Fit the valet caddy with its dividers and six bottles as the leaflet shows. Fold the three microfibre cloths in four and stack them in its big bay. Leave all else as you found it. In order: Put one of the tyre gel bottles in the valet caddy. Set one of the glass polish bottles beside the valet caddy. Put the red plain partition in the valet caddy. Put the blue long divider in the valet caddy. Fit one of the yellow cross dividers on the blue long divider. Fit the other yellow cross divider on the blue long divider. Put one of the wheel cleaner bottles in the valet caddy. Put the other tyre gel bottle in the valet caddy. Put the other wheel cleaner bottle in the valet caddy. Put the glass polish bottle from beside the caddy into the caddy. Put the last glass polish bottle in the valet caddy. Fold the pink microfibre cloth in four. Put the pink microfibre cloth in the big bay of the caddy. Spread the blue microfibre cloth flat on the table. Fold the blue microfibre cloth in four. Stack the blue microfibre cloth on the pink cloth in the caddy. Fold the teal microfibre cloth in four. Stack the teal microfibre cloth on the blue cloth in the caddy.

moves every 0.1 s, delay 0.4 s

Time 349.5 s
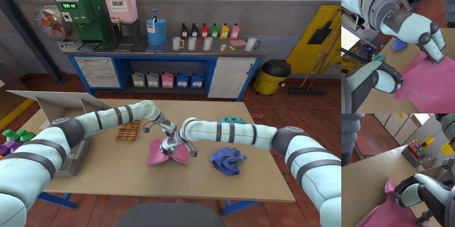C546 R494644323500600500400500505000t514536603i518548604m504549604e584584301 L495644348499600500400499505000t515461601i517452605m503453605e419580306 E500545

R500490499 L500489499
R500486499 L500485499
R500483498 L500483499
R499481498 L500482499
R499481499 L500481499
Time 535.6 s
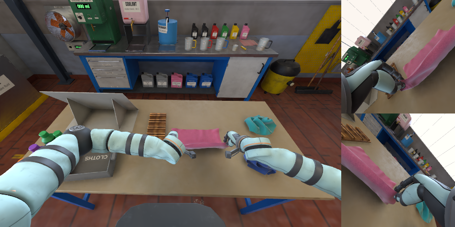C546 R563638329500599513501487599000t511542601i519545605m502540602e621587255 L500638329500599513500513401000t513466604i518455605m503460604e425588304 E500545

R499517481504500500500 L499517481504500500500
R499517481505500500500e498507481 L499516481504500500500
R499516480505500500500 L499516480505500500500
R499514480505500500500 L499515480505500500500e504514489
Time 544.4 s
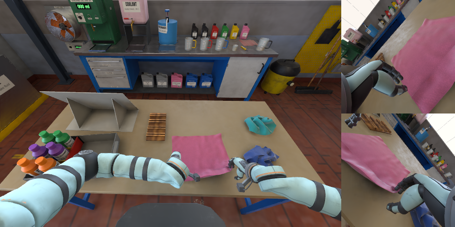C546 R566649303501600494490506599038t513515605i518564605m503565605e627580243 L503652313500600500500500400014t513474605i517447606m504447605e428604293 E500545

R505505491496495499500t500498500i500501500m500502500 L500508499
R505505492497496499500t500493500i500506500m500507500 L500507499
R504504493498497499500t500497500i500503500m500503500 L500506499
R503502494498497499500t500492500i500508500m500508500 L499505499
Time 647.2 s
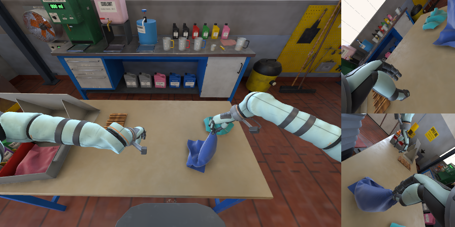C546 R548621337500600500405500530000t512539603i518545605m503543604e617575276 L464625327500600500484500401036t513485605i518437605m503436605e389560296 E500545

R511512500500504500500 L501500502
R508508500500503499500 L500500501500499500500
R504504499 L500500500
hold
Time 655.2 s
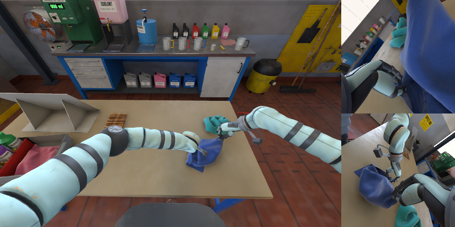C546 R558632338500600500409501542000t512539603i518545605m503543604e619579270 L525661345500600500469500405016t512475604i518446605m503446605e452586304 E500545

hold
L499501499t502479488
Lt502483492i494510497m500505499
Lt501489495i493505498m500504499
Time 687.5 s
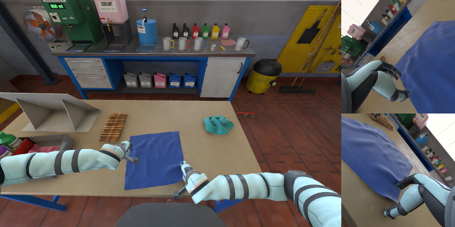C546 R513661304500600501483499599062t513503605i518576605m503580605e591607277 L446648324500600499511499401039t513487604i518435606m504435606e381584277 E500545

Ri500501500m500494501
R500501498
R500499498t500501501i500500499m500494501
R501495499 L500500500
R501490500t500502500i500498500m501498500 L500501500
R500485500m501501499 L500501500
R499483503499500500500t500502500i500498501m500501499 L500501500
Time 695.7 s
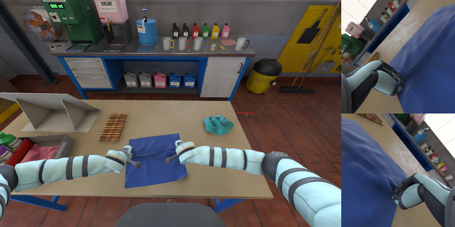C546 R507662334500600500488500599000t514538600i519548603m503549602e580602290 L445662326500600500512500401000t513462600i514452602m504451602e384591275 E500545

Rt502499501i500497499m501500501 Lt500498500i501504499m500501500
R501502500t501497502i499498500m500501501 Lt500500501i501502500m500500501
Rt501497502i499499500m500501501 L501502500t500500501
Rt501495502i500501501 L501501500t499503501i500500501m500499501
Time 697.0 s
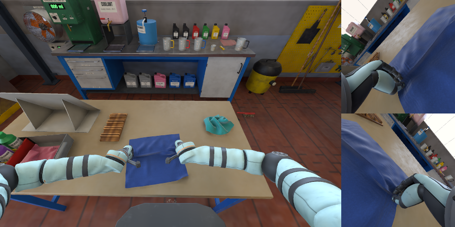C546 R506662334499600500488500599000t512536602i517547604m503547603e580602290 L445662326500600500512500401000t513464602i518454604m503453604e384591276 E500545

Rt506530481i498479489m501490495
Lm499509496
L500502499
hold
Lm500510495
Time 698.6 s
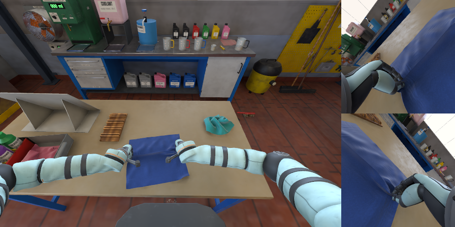C546 R507659334499600499488500599000t512537602i518546604m505547604e581601290 L445659326500600500512500401000t514464602i517453604m503455603e383589275 E500545

R500476501 L500473504
R500475501500501500500 L500473505500501500500
R500475501500502500500 L500474505500502500500
R500475502500502500500 L499474507500502500500
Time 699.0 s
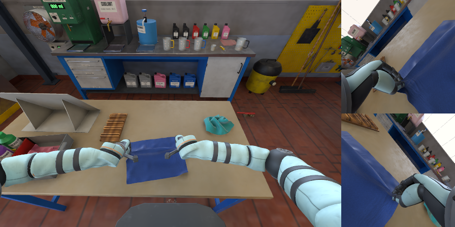C546 R506647334500600500489500599000t512537602i518546604m505547604e582598293 L445646327500600500511500401000t514464602i517453604m503455603e380582278 E500545

R500476505500502500500 L499476511500502500500
R499477508500502500500 L499478515500502500500
R499479512500502500500 L499481518500502500500
R499482515500503500500 L499485521500502500500
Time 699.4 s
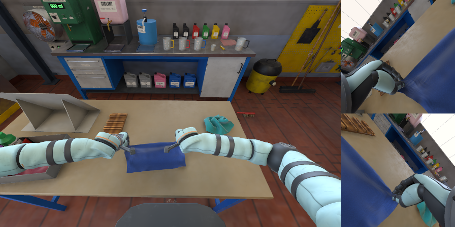C546 R506638335500600500491500600000t512537602i518546604m505547604e582595295 L445636329500600500509500400000t514464602i517453604m503455603e378577279 E500545

R498485517500503500500e493488511 L499488522500503500500
R498488519500502500500 L498489523
R499489519500502500500 L498491522501502500500i500522488
R499491517501502500500 L499492520501502500500
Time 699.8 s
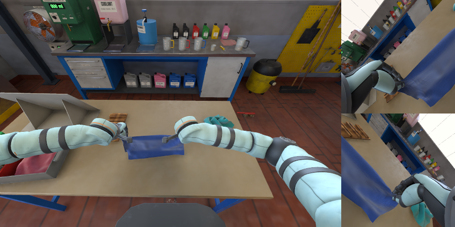C546 R506628339500600500494500600000t512537602i518546604m505547604e580592298 L444627336500600500506500400000t514464602i517453604m503455603e378571281 E500545

R500493514501502500500 L500493516500502500500
R500494510 L500494512
R500496506500501500500 L500496506
L501498502
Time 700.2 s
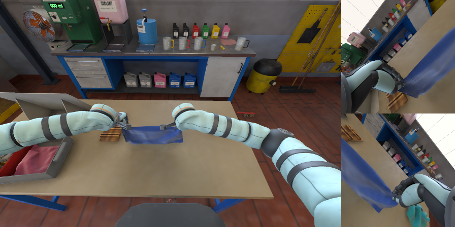C546 R505623347500600499498501600000t512537602i518546604m505547604e577587302 L443622346500600500502500400000t515464602i517452604m503455603e380568284 E500545

hold
hold
L500498498
hold
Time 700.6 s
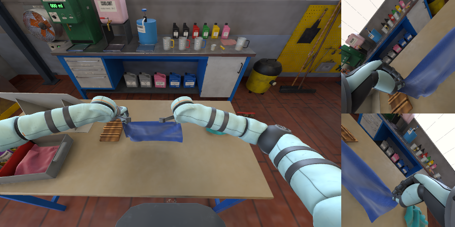C546 R504621352501600500500500600000t512537602i518546604m505546604e575585304 L443621352500600499500499400000t515464602i517452604m503455603e381567286 E500545

hold
hold
hold
hold
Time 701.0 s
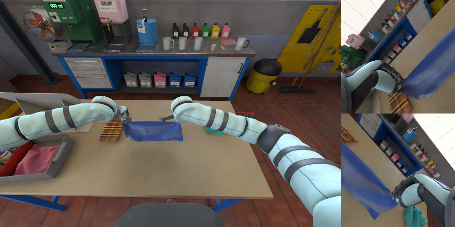C546 R504621352501600500500500600000t512537602i518546604m505546604e575585304 L443621352500600500500500400000t515464602i517452604m503455603e381567286 E500545

hold
hold
hold
hold
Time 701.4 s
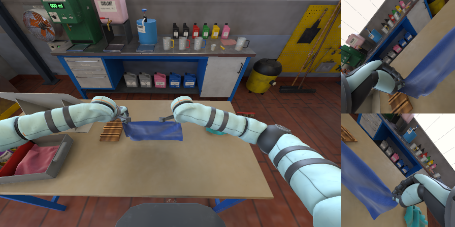C546 R504621352501600500500500600000t512537602i518546604m505546604e575585304 L443621352500600500500500400000t515464602i517452604m503455603e381567286 E500545

hold
hold
hold
hold
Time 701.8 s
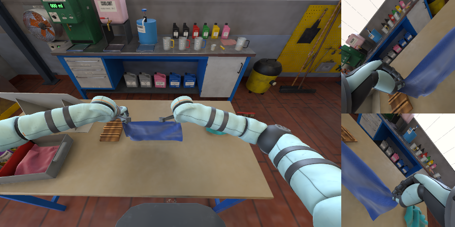C546 R504621352501600500500500600000t512537602i518546604m505546604e575585304 L443621352500600500500500400000t515464602i517452604m503455603e381567286 E500545

hold
R501500508 L501500509
R501502518500500501500 L502503519501501501500e510501510
R501504524 L502505525
R501506521 L501506521500500500500
R501510493 L500509493
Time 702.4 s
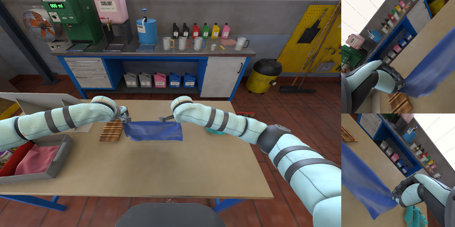C546 R504621354500600500500500600000t512537602i518546604m505546604e574585304 L443621354500600500500500400000t515464602i517452604m503455603e382567288 E500545

R501513463 L500513462
R501517448503500500500 L500517448503500500500
R500522447505500500500 L500521448505500500500
R501526453505500500500e509524481 L501526453505500500500
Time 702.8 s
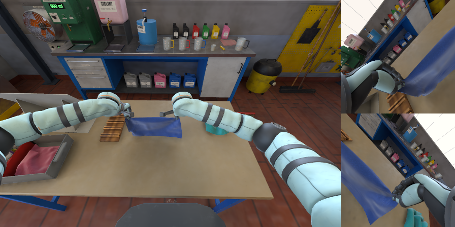C546 R504624361500600499500501600000t512537602i518546604m505546604e572584304 L443625361500600500500500400000t515464602i517452604m503455603e386569290 E500545

R501528459506500500500e507522481 L500529459506500500500
R501528464506500500500e504522480 L500528465506500500500
R500526468506500500500e502520481 L501526468506500500500
R500525470506500500500e501518482 L501524470507500500500
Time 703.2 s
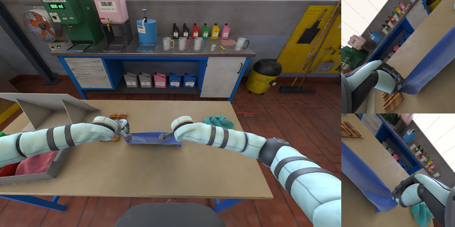C546 R504633341499600505500495600000t512537602i518546604m505546604e577594298 L443633341500600505500505400000t515464602i517452604m503455603e379574282 E500545

R501523471506500500500e501516482 L501522471507500500500
R501520473507500500500e500514483 L500520474507500500500
R501517476507500500500 L500518476507500500500
R501515478506500500500 L500515478507500501500
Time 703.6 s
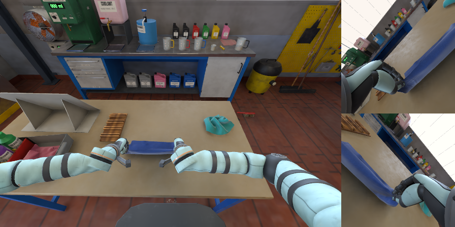C546 R504647324499599516500484599000t512537602i518546604m505547604e579605287 L443647324500599516500516401000t515464602i517452604m503456603e376586267 E500545

R500512479506500500500 L500512480506500501500e501510485
R500508481505500500500 L501508481504500500500
R501505483 L501505482503500500500
R501503487501500500500 L501502487
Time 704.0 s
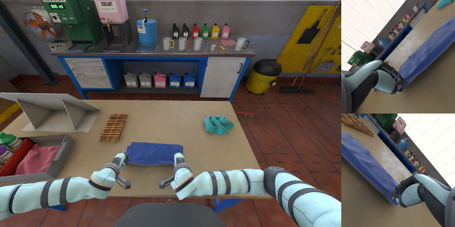C546 R504656314499597526500474597000t512537602i518546604m505547604e580611280 L442656314500596527500527404000t515464602i517452604m503456603e376593258 E500545

R501501492 L501500492
R501499496
L500499499
hold
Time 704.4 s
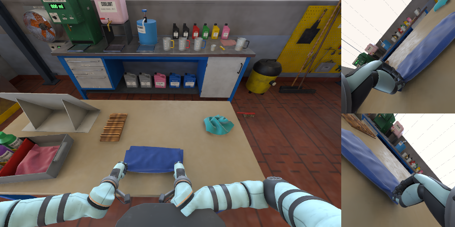C546 R504659308500595530500470595000t512537602i518546604m505547604e579614275 L442659308500595531500531405000t515464602i517452604m503456603e376595254 E500545

hold
hold
hold
R500499498t505527483i498481490m499490495 L501498498t502475486i500519491m501506497
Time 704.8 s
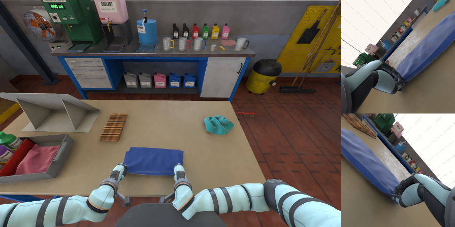C546 R504659307500595531500469595000t512537602i518546604m505547604e579615274 L442659307500595531500531405000t515464602i517452604m503456603e376596252 E500545

R500499497t503514493i498490495m499496498 L501498497t501479489i500516493m501504498
R501499497t501497501i499501500m499502501e500500502 L501499496t500485493i500512495m500502499
R501499496t501491502i500504501m499504501e500500502 L501499496500500499500t498498499i500504499m500497501
R501499495t502485502i501510501m500509501 L501498496t496510502i498494501m500492502
R501499495t502490502i501506501m500504501 L501497496t497508502i500496501m500494502
R501499495t500491500i500507500m500506500 L501498495t498514502i500491501m500490501
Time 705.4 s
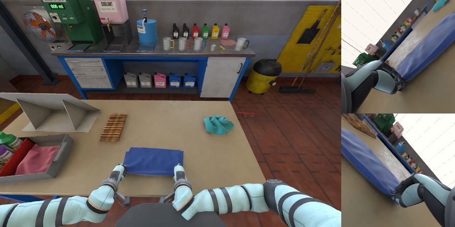C546 R504659306500595531500469595000t511537602i518546604m504546604e579616274 L442659306500595531500531405000t515464603i517452604m504456603e376596252 E500545

R500498495499500499500t500498500i500502500m500502500 L501498495499500500500t499505500i500498500m500498500
R500498496t500494500i500506500m500507500 L501498495498500500500t500507500i500494500m500494500
R501499496499500500500t500498500i500502500m500502500 L501498496t500501500i500499500m500499500
R501499496498500501500t500493500i500507500m500507500 L501498496499499500500t500506500i500494500m500494500
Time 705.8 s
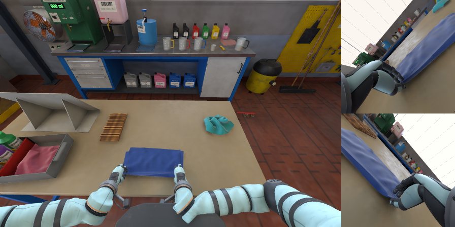C546 R505659304500595531500469595016t513525605i518554605m504553605e579616273 L443659304500595531500531405010t513471604i518449605m504448605e376596250 E500545

R501498496t500498500i500502500m500502500 L501498496t500502500i500498500m500499500
R501498497t500493500i500506500m500507500 L501499497499500500500t500507500i500493500m500494500
R500498498i500505500 L500499498t500507500i500493500m500493500
L500498499
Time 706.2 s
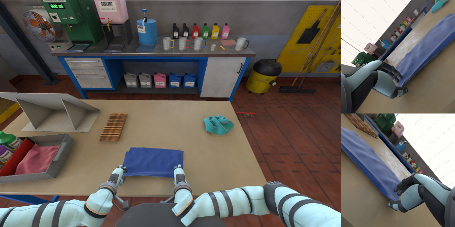C546 R504659303500596530500470596025t513521605i518558605m504558605e579616272 L443659303501596529500529404022t513478605i518444605m504443605e375596250 E500545

R501499499
hold
hold
hold
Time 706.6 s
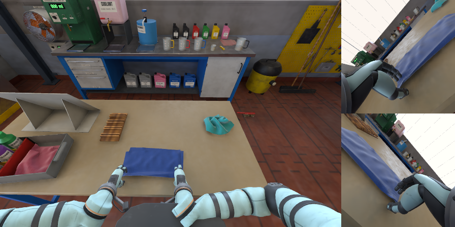C546 R504659302500596528500472596038t513514605i518565605m504565605e579617272 L443659302501596528501528404036t512485605i518436605m504436606e375596249 E500545

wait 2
R500498497498500500500t500498500i500502500m500502500 L501498496498500501500t500502500i500498500m500498500
R500497494496500500500 L501497493496500501500e499496503
R501496492495500500500t500495500i500505500m500505500 L501496492495500500500t500505500i500495500m500495500
R501495491494500500500t500498500i500502500m500502500 L500495491494500500500t500502500i500498500m500499500
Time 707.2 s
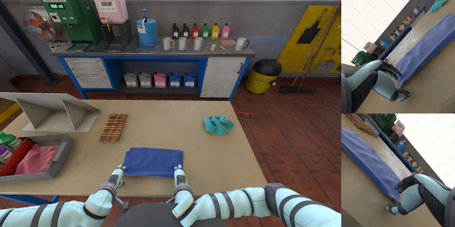C546 R505659302500596528500472596040t513513605i518566605m504566605e579617271 L443659302501596528501528404040t512487605i518435605m504434605e375596249 E500545

R501492492493500500500t500494500i500505500m500505500 L500492492494500501500t501506500i500494500m500495500
R500488495493500500500t500498500i500502500m500502500 L501488495493500501500t501502500i500498500m500498500
R500486497493500500500t500494500i500505500m500505500 L501486498493500500500t500506500i500494500m500494500
R501486499494500500500m500504500e498502500 L501486499494500500500
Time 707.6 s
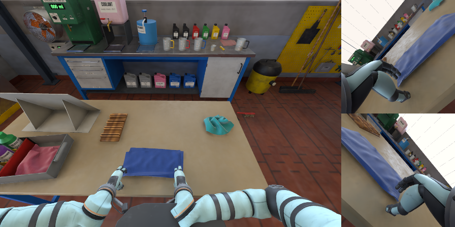C546 R504658298500598521500479598047t513510605i518570605m503570605e580618270 L443658298500598521500521402047t512490605i518431605m503431605e374594250 E500545

R501487501494500500500e498501502 L501487500494500500500t500504500i500497500
R501487503494500500500e497501500 L500487503494500500500
R501487503495500500500e497501499 L501487503494500500500
R501490502496500500500e497501500 L501489502495500500500
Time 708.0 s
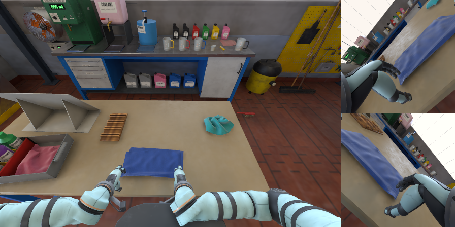C546 R504653297500599510500490599057t512505605i518574605m503574605e579618268 L443653297499599511500511401057t512495605i518425606m503426606e373591252 E500545

R500492501497500500500 L501491502497500500500
R500493501498500500500 L501493501498500500500
hold
R501498500
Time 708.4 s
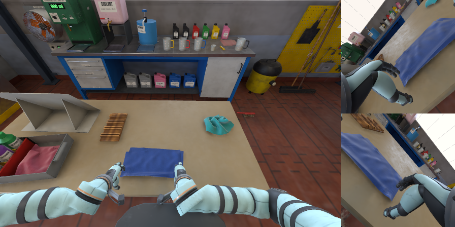C546 R505648298500600502500498600059t512503605i518575605m503575605e578619268 L443648297500600502500502400059t513497605i518425606m503425605e372588255 E500545

hold
hold
hold
hold
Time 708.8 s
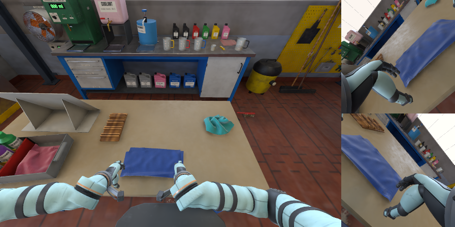C546 R504646298500600500500500600059t512503605i518575605m503575605e577619268 L443646298500600500500500400059t513497605i518425606m503425605e372587257 E500545

hold
R501499500
hold
L501498500
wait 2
R499498501500496500500 L503498503500504500500t500498500i500501500m500501500
R498498503500493500500i500499500 L505497508500508500500t500493500i500504500m500503500
R496497505500490500500t500505500i500497500m500498500 L507497512500511500500t500497500i500501500m500501500
R495497506499487500500t500502500i500498500 L509497515500514500500t500489500i500507500m500504500
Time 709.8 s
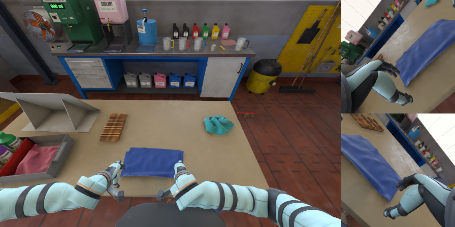C546 R504646298500600500500500600059t512503605i518575605m503575605e578619268 L443646298500600500500500400059t513497605i518425606m503425605e372587257 E500545

R495497507499486500500t500505500i500496500m500498500 L510497516500515500500t500501500i500501500m500501500
R494497507500486500500t501512500i499491500m500495500e508480524 L510497516500515500500t500501500i500501500m500502500
R494497507500486501500t500502500i500498500m500499500 L510497517500516500500
R494497507500485501500i500501500m500498500 L510496517500516500500t500501500e502485518
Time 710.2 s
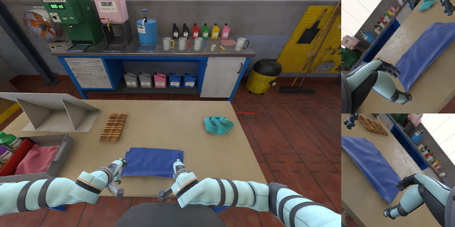C546 R503646300500600500490500599058t512504605i518574605m503575605e579616273 L445646301500600500489500401053t513493605i518427606m503426606e372584260 E500545

R493497506500485501500 L510496516500516500500t500495500i500503500m500502500
R493497506500485500500t500498500i500501500m500498500 L510497516500516499500t500499500i500501500m500502500
R493497506500485500500 L510497516500516499500t500495500i500504500m500503500
R493497505500486501500t500501500i500499500m500498500 L510497515500516500500t500490499i500507499m500505499
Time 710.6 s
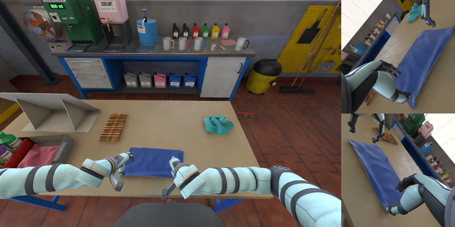C546 R500646304500600500466501594046t513512605i518568605m503571605e583606285 L449646310499600500463500407051t513492605i518429606m503428606e373578269 E500545

R492498504500486501500t500505500i500497500 L511498514500516500500t500498500i500501500m500501500
R492498504500485500500t500502500i500498500 L512498513500516500500t500503500i500499500m500501500
R491498503500485500500t500506500i500496500m500497500 L512499513500516500500m500499500
R491499502499486500500t500499500i500499500m500499500 L512500512500516500500t500503500m500501500
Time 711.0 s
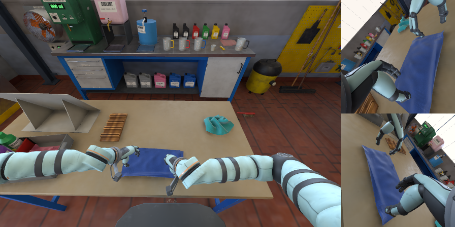C546 R496645307501600500445500583049t513509605i518570605m503570605e584599291 L454645318500600500441500419045t513488605i518432606m504431606e375573276 E500545

R490500501499486501500t500499500m500499500 L512500511500516500500
R489500501500485501500t500499500 L512500510500516500500i500501500
R488500499500485500500e492487513 L513500509500516500500t500499500
R487500498500485500500i500499500e490487513 L514500509500516500500
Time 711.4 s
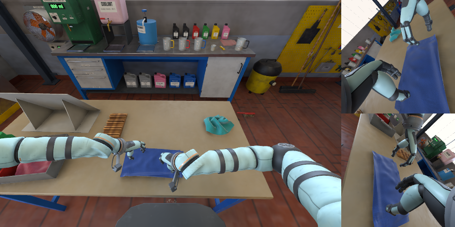C546 R493645308501600500429500571044t513512605i518568605m503568605e583595295 L458645323500600500425499434043t513488605i518433605m504432605e379570283 E500545

R487501497500485500500m500499500e489489511 L513501509500516500500
R487501497500486501500t500501500 L512500510500516500500
R487501497500486501500 L513500510500516501500m500501500
R487501497500485500500 L514501509500516500500t500499500
